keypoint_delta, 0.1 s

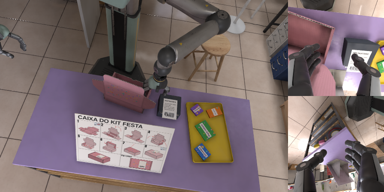R -560 897 669, 41 88 -21, 66 -13 74, 49, tips 0 -34 145, 23 32 147, 0 32 147, -23 32 147. L 154 949 498, 0 100 0, 99 0 -11, 85, tips 0 52 145, 23 -50 147, 0 -51 147, -23 -50 147. Base. Camera 1899, 9 89 44, 99 -10 0

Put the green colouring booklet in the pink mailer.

R497501501501500499501500499t500500500i500500500m500500500r500500500 L497499501505500499496501500t500501500i500500500m500500500r500500500 B497510500
